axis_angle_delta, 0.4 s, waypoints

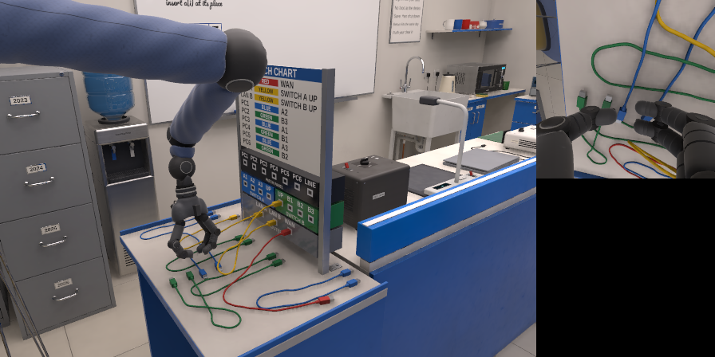R 616 -80 850, -4 -26 -96, 99 13 -8, 24, tips 0 -24 158, 15 23 160, -15 23 161. Base. Camera 182 -1051 1464, 55 76 -34, 80 -59 -2

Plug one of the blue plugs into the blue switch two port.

position: 0.0 0.0 -3.2; rotation: -0.33 0.22 -0.92 4.9; gripper: 2.4; thumb: 0.0 0.0 0.0; index: 0.0 0.1 0.0; middle: 0.0 0.0 0.0
base: 0.0 0.0 0.0
